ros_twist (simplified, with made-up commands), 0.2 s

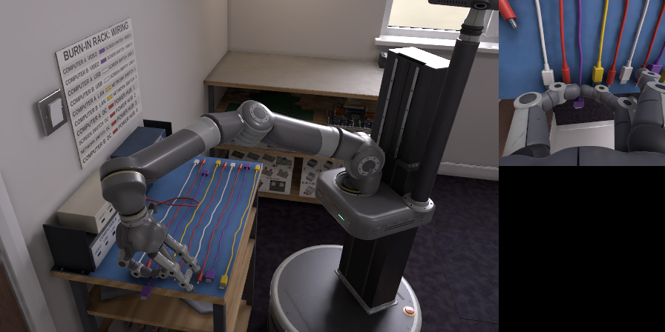R 743 138 11, -12 8 -99, -83 53 14, 0, tips 0 -15 158, 30 101 173, 0 6 161, -30 102 173. Base. Camera 811 856 756, -34 -78 -52, -92 38 3

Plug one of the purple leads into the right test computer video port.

twist: {linear: {x: 0.000, y: 0.000, z: 0.000}, angular: {x: 0.00, y: 0.00, z: 0.00}}
gripper: {position: 0.000}
thumb: {thumb_x: 0.000, thumb_y: 0.000, thumb_z: 0.000}
index: {index_x: 0.000, index_y: 0.010, index_z: -0.005}
middle: {middle_x: 0.000, middle_y: 0.000, middle_z: 0.000}
ring: {ring_x: 0.000, ring_y: 0.012, ring_z: -0.006}
cmd_vel: {linear: {x: 0.000, y: 0.000}, angular: {z: 0.00}}
